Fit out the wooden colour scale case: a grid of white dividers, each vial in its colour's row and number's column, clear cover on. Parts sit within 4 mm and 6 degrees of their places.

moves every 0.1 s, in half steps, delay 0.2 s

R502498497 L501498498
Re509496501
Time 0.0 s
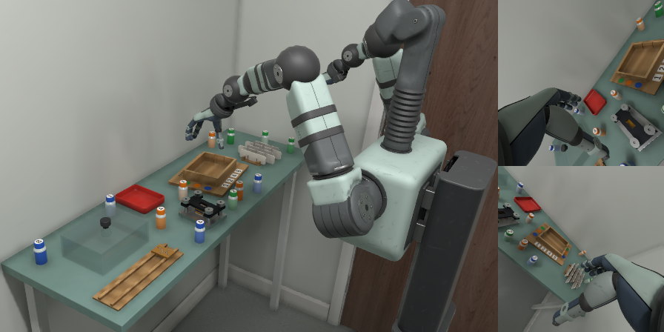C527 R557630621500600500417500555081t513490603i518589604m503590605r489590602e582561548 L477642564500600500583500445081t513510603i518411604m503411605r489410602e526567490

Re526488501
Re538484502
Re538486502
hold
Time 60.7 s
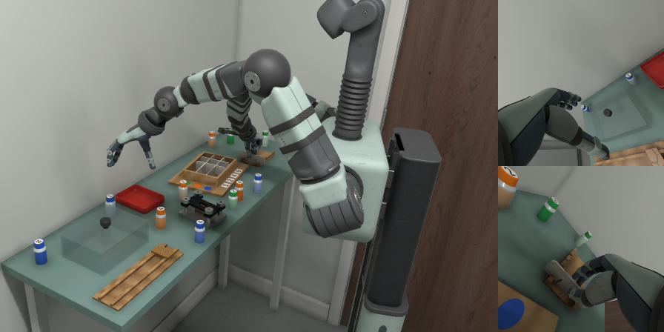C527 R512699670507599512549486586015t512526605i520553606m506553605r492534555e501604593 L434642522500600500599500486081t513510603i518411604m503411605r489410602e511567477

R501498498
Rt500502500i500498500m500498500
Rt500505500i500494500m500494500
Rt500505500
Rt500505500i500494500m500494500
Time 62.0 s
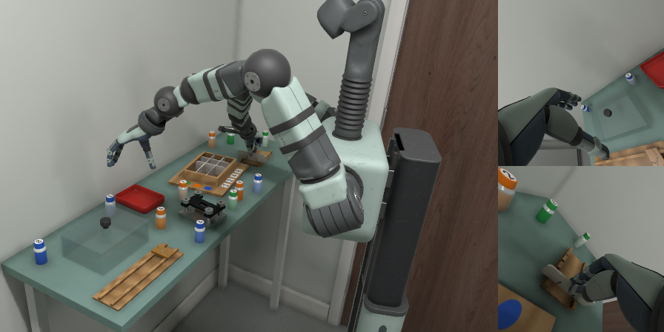C527 R512695670507599512548487586000t512532605i519542605m505544605r492534554e502601592 L434642523500600500599500486081t513510603i518411604m503411605r489410602e511567477

R468432463500496500500r500500498
R447452443500494500500e494472435
R434478430500492500500r500500498
R428494425501492498500
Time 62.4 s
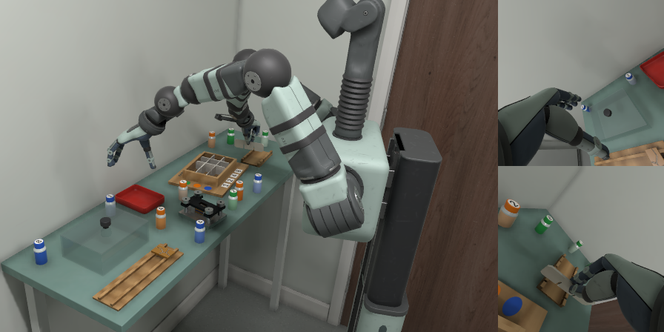C527 R507683665506599512547487587000t512532605i520542605m506544605r492534552e503593586 L435642522500600500599500486081t513510603i518411604m503411605r489410602e511567476

R426498424501492498500
R428500425500492500500r500501498
R429498423500492500500
R431498425500492500500
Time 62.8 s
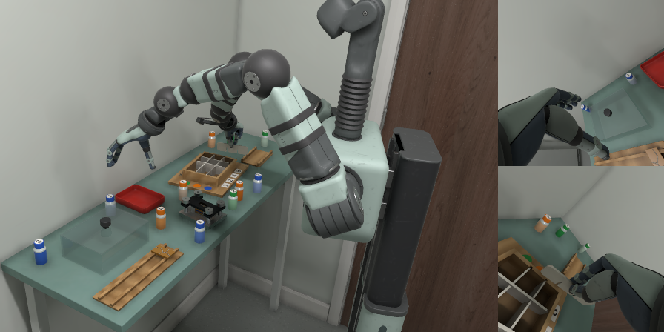C527 R491682649507599513541486590000t512532605i520542605m506544605r492534550e501591572 L434642522500600500599500486081t513510603i518411604m503411605r489410602e511567477

R434502430500492500500r500501498
R445510442500494500500e494514481
R459518457498494499500e493514500
R478522475e491514509
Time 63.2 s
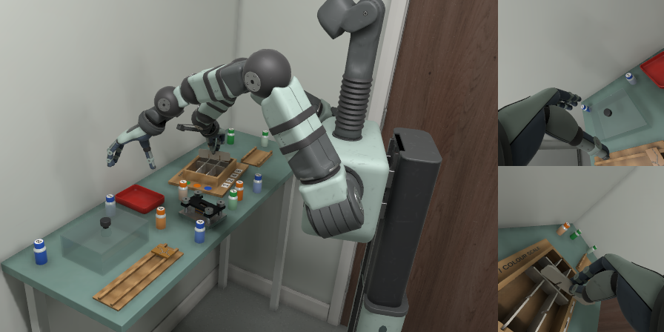C527 R476683632506599513535485592000t512532605i520542605m506544605r492536547e500593560 L434642522500600500599500486081t513510603i518411604m503411605r489410602e511567477

R492520490e492514511
R500512497e494510508
Re498506503
hold
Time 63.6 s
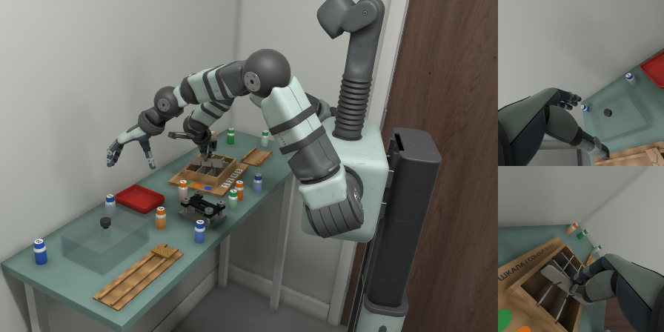C527 R472688629506599513534486593000t512532605i520542605m506544605r492536547e498595561 L434642522500600500599500486081t513510603i518411604m503411605r489410602e511567477

hold
R503498500499502502500
R503502502495510504500
R505506503490518508500
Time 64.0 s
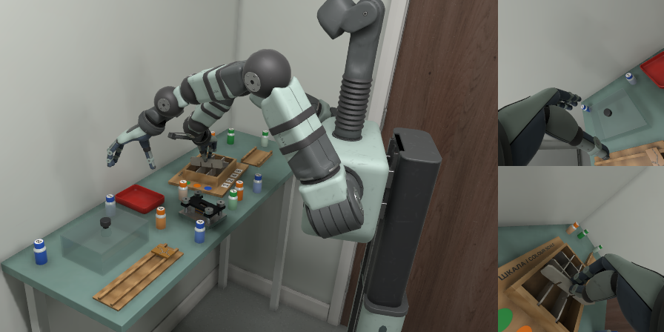C527 R472688629506599512534486593000t512532605i520542605m506544605r492536547e499595562 L434642522500600500599500486081t513510603i518411604m503411605r489410602e511567477

R505508503489520509500
R503508502493514507500
R503510500494508505500
R504510498
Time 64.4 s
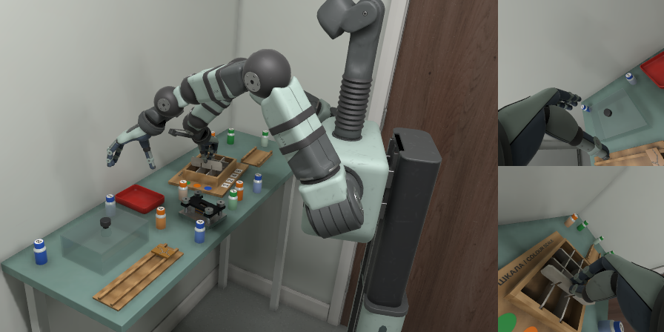C527 R473689630502600505546495589000t512532605i520542605m506544605r492536547e499594568 L434642523500600500599500486081t513510603i518411604m503411605r489410602e511567477

R501508498499502502500t503512496i500499499r500501500
R501510498
R501510498
R504510498
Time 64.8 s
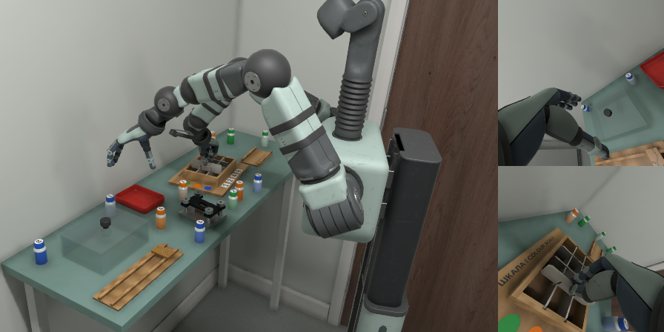C527 R472692630501600503548497588000t512532605i520542605m506544605r492536547e499595569 L434642522500600500599500486081t513510603i518411604m503411605r489410602e511567477

R504510498
R503510500
R501510498
R501508498
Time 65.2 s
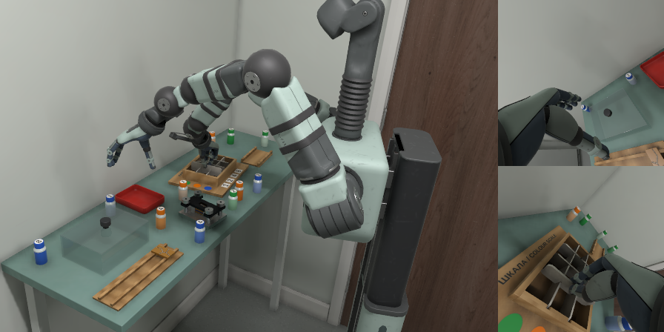C527 R473694630501600503548497588000t512532605i520542605m506544605r492537547e498596570 L434642522500600500599500486081t513510603i518411604m503411605r489410602e511567477

R501508498
R503510500
R504510498
R501506498
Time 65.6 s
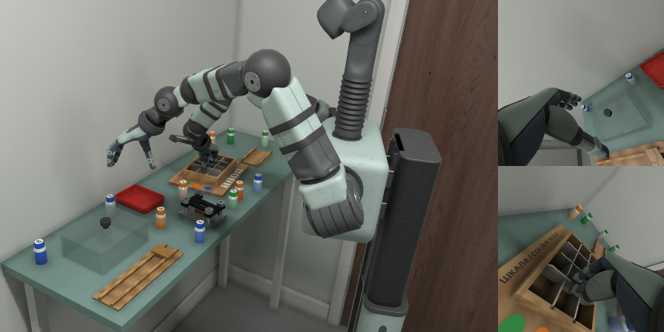C527 R473697630501600503548497588000t512532605i520542605m506544605r492537547e497598570 L434642522500600500599500486081t513510603i518411604m503411605r489410602e511567477

hold
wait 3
R504500498
hold
hold
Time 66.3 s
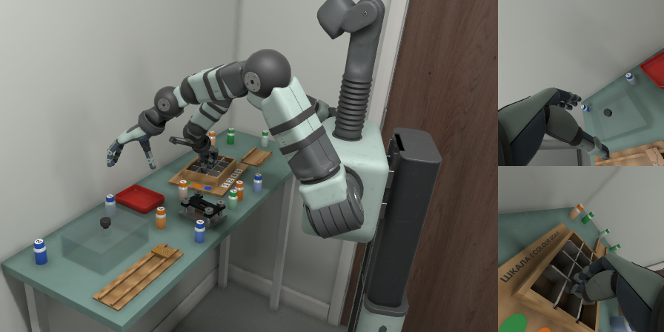C527 R473698630501600503548497588000t512532605i520542605m506544605r492537547e497599571 L434642522500600500599500486081t513510603i518411604m503411605r489410602e511567477

hold
R503502500498502499500
R503506502495502497500
hold
hold
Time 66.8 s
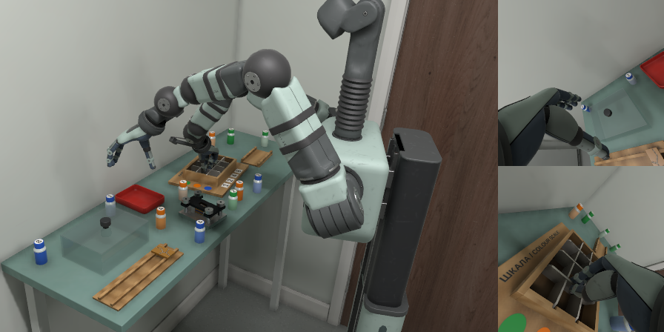C527 R473698630501600503548497588000t512532605i520542605m506544605r492537547e497599571 L434642522500600500599500486081t513510603i518411604m503411605r489410602e511567477

hold
R504506501498502496500
R507508505493504493500
R508510506490504493500
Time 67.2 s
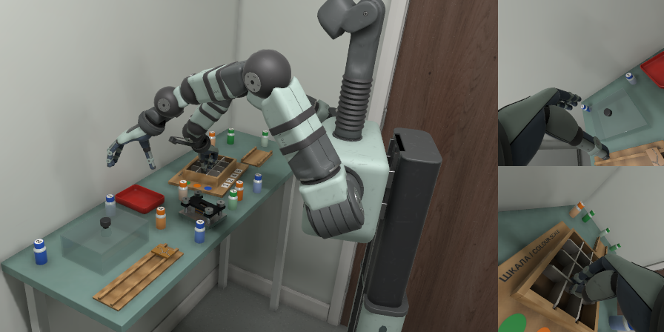C527 R473698630502600501548498587000t512532605i520542605m506544605r492537547e497600572 L434642522500600500599500486081t513510603i518411604m503411605r489410602e511567477

R508514506493502495500
R509516504
hold
Ri500501500
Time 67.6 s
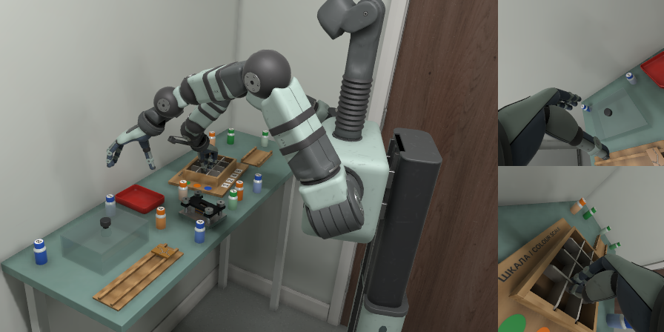C527 R473699630506600496550500587000t512531605i520541605m506544605r492537547e496601574 L434642522500600500599500486081t513510603i518411604m503411605r489410602e511567477

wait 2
R504508501t502509497m500498499
R503506500t501502499m500499500
Rt500499500m500501500
hold
Rt501500500i500502501m500501500
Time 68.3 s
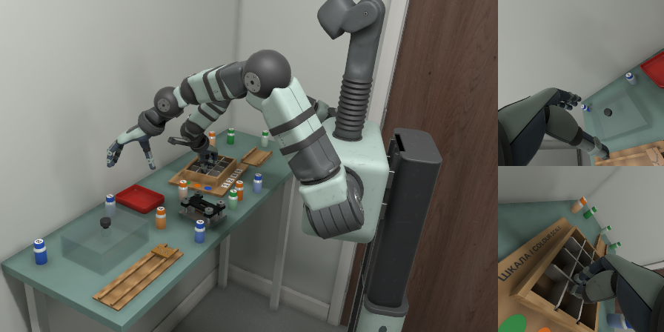C527 R473699630506600496550500587000t512530605i519541605m506544605r492537547e496601574 L434642522500600500599500486081t513510603i518411604m503411605r489410602e511567477

R501496498t501500500i500503501m500502500
R502476497t501497499i500507501m500504500
R501452491500496500500t500494499i500512500m500508500r500499503
R502438462499484502500t500492499i500515500m500510500r500498505
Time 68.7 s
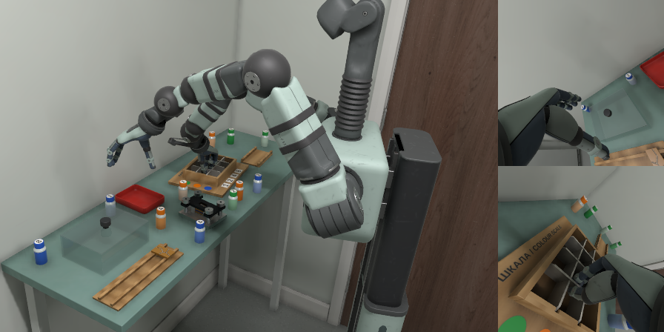C527 R473700630506600496550500586003t512528605i519541605m506545605r492537547e496602574 L434642523500600500599500486081t513510603i518411604m503411605r489410602e511567477

R504438427500472503500t500490500i500510499m500511501r500498505
R506458401500468503500t500490500i501513499m500512500r500498505
R505482389500466503500t500489500i501513500m500512500r500499504e528460439
R504496386500466503500t500490500i501513500m500511500e526466460
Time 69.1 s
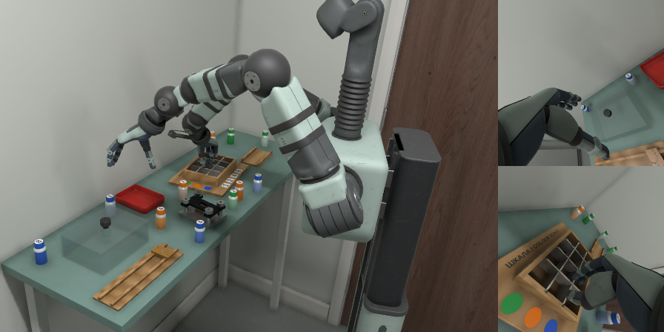C527 R473688620505600497537501593024t512519604i519555605m506557605r492534552e503588562 L434642523500600500599500486081t513510603i518411604m503411605r489410602e511567477

R506500387502466501500e524472476
R506500387500468503500t501498500e520478482
R504498386500468503500e515484486
R504498386500466503500e508492489
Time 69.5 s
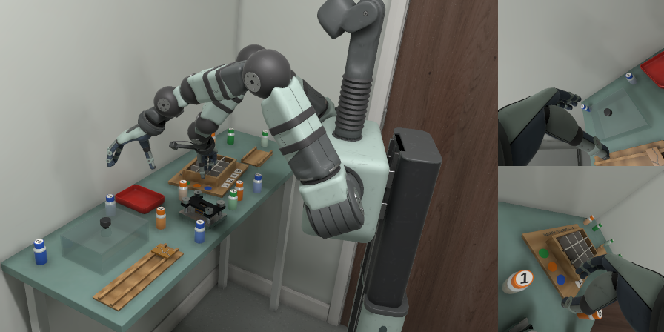C527 R474687599505600499516501599047t512509604i520568605m506568605r492534555e507582556 L434642522500600500599500486081t513510603i518411604m503411605r489410602e511567477

R505500384500466503500e501502488
R504500386500468503500e495510487
R504500386500468503500e490518483
R506500387503466502500e485524480
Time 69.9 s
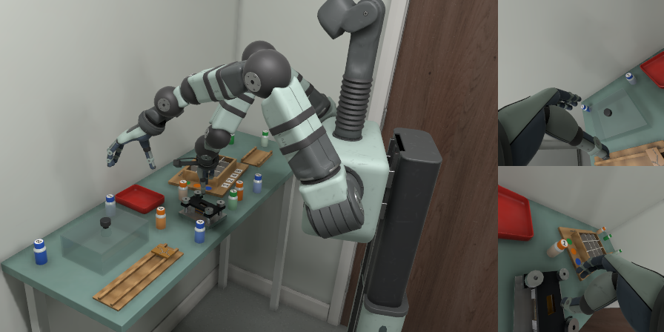C527 R475687572502600501488500599048t513509604i520569605m506569605r492534555e510580552 L434642522500600500599500486081t513510603i518411604m503411605r489410602e511567477

R505500391503468502500e483532476
R505506406500474503500e480536476
R504510425500478503500e481536479
R503514451500484503500e481534485
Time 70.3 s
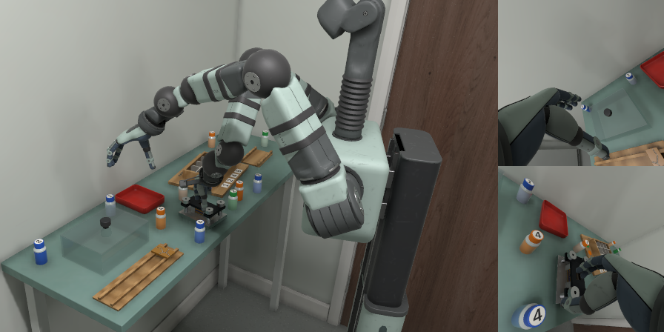C527 R476687551500600503468497595048t513509604i520569605m506569605r492534555e507584549 L434642522500600500599500486081t513510603i518411604m503411605r489410602e511567477

R503516475500492500500e486528492
R504510491e492516497
hold
R502498501
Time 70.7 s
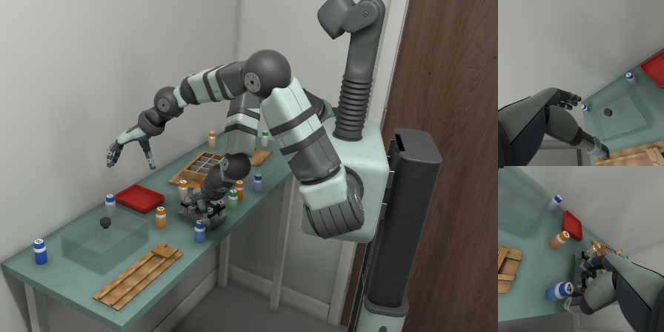C527 R476690539499600503457497590048t513509604i520569605m506569605r492534555e504591545 L434642522500600500599500486081t513510603i518411604m503411605r489410602e511567477

hold
R502500501t500503500i500498500m500498500
R503510500t500507500i500495500m500495500
R504520501499498502500t500510500i500491500m500492500
R504520501t500511500i500490500m500490500
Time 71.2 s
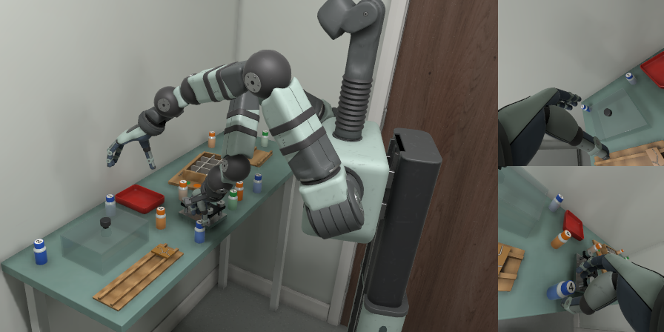C527 R476690539499600503457497590046t513510604i520568605m506569605r492534555e503592545 L434642522500600500599500486081t513510603i518411604m503411605r489410602e511567477

R506516499t500511500i500489500m500489500
Rt500501500i500499500m500499500
Rt500507499i499496499m499496499r500500499
Rt499500500i500497500m500497500r500500501
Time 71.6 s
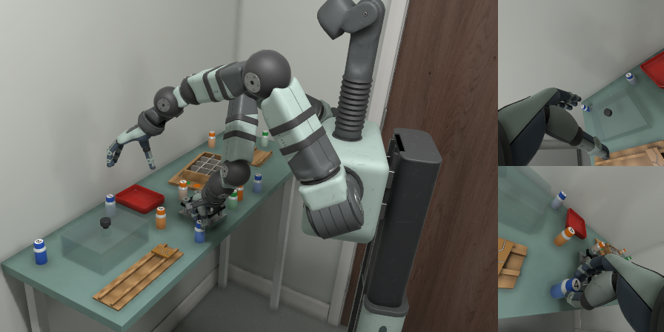C527 R477694539498600503456497590024t513521604i520558605m506558605r492534555e503594544 L434642522500600500599500486081t513510603i518411604m503411605r489410602e511567477

Rt500503500i500495500m500495500
Rt500501500i500499500m500499500r500500501
R502496501t501510497i499498499m500497498r500500498
R502480501t502518494i499495498m499494497
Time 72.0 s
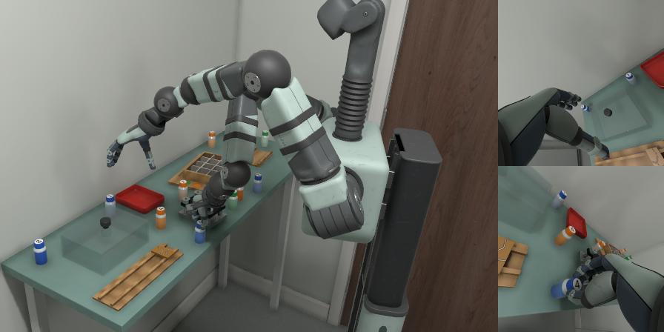C527 R477694539498600503456497590020t513523604i520555606m506555606r492534555e502594544 L434642522500600500599500486081t513510603i518411604m503411605r489410602e511567477

R502458501t502519493i499492497m499492496r500500497
R504430508i499490497m499491496
R506412519r500500498e543428523
R508420547t501517495m500491497r500500498e546428539
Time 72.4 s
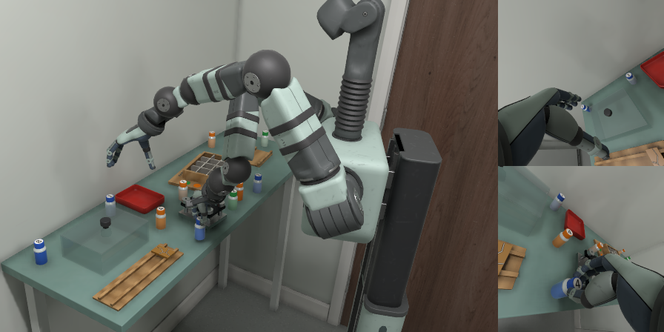C527 R476690539498600503456497590017t513526603i520555605m505555605r492534553e504591545 L434642522500600500599500486081t513510603i518411604m503411605r489410602e511567477

R510442576500502500500r500500498e533446565
R513470597e525460569
R511490606t501517494r500500498e524470563
R513498607
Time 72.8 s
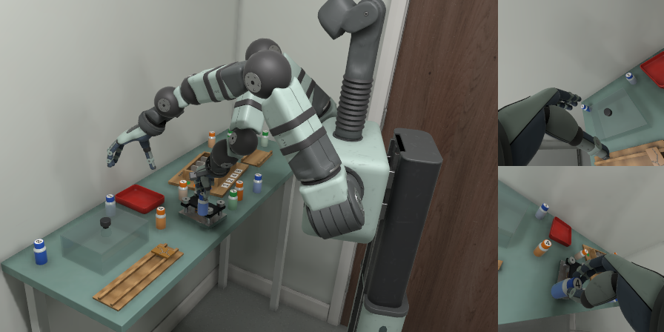C527 R478674548498600503457497590016t513526604i520554605m504555605r492534551e512577555 L435642522500600500599500486081t513510603i518411604m503411605r489410602e511567477

R514498605
R514498605r500501498
R514498605
R514500605501502498500
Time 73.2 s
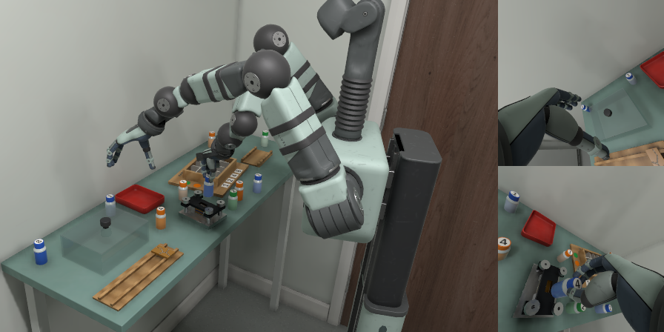C527 R480673574498600502457497590016t513526604i520554605m504555605r492534549e518571575 L434642522500600500599500486081t513510603i518411604m503411605r489410602e511567477

R513500607
R513500607r500501499
R513498604e543516589
R514498602e550520586
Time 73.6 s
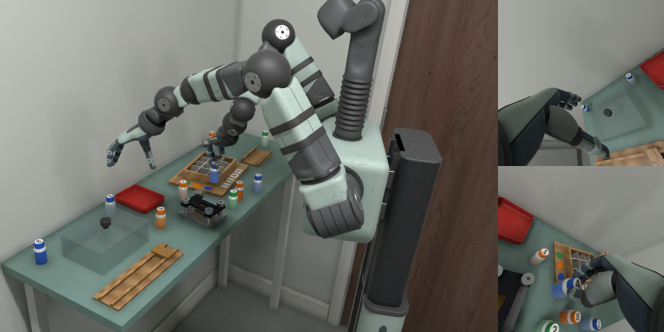C527 R482673594499600503457497590016t513526604i520554605m505555605r492535548e523571588 L434642522500600500599500486081t513510603i518411604m503411605r489410602e511567477

R514498602e554522579
R512498601
R513498597
R511500581
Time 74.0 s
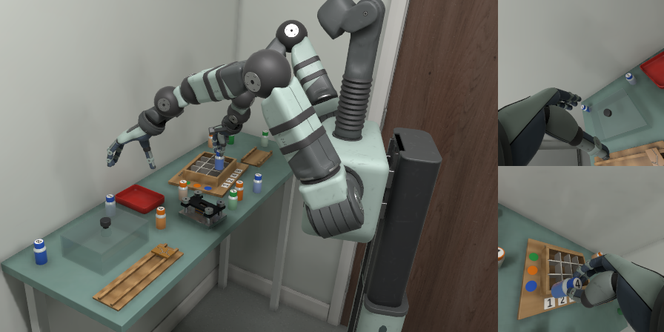C527 R485673620499600503458497591016t513526604i520554605m505555605r492536547e538576611 L434642523500600500599500486081t513510603i518411604m503411605r489410602e511567477

R509502565
R505502542
R503502524
R503500510
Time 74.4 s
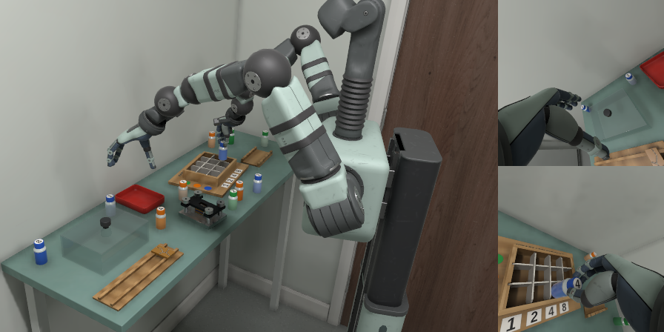C527 R486674636499600503458497591016t513526604i520554605m505555605r492536547e545580618 L434642523500600500599500486081t513510603i518411604m503411605r489410602e511567477

R502498501500502500500
hold
R502498497
hold
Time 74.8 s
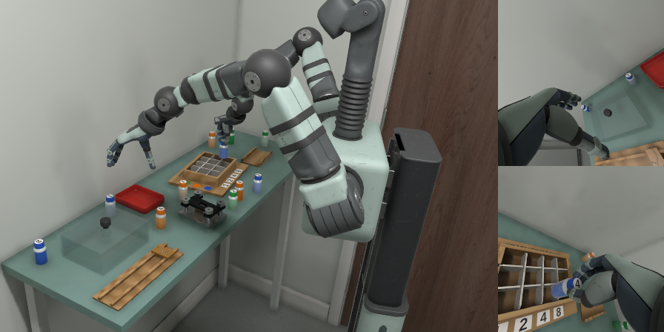C527 R486674640499600503458497591016t513526604i520554605m504555605r492536547e546581619 L434642522500600500599500486081t513510603i518411604m503411605r489410602e511567476

hold
R502496497
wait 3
R503512500
R506528502
R504544501
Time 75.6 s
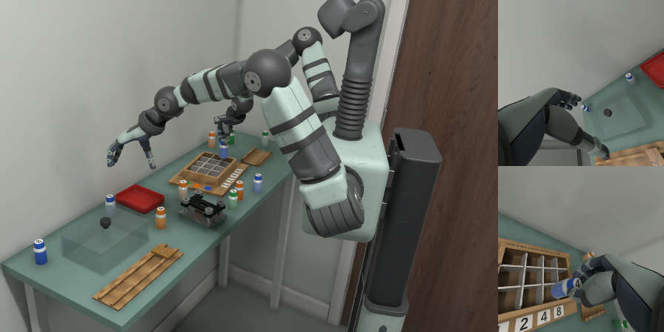C527 R487674640499600503458497591016t513526604i520554605m505555605r492536547e546581619 L434642522500600500599500486081t513510603i518411604m503411605r489410602e511567477

R503552500
R501552498e472534515
R502542497e478532514
R504528498
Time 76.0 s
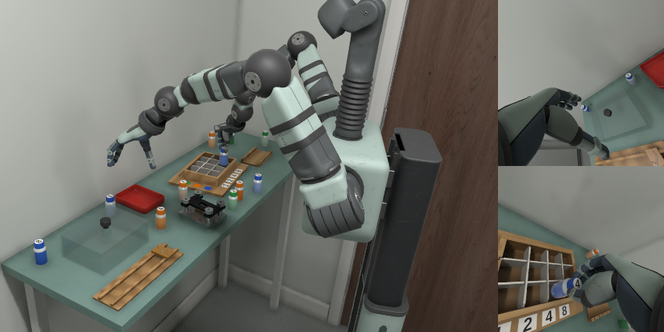C527 R487685640499600503458497591016t513526604i520554605m505555605r492536547e541587622 L434642523500600500599500486081t513510603i518411604m503411605r489410602e511567477

R504516498
R501506498
hold
R502500497
